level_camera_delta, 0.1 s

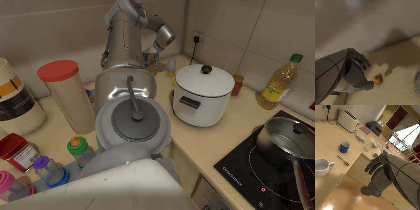R 506 261 -363, 0 100 0, 58 0 -82, 49, tips 13 18 134, 26 83 136, 7 84 135, -11 44 71. L -42 457 860, 0 100 0, 87 0 -50, 45, tips 14 -20 134, 26 -82 136, 7 -81 135, -11 -43 72. Base. Head 70 42. Camera 546, 0 67 74, 100 0 0

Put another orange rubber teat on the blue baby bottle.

R500500500500500500501t500500500i500500500m500500500r500500499 L499511500501499500501t500500501m500501500r500500500 B500500500 E499500
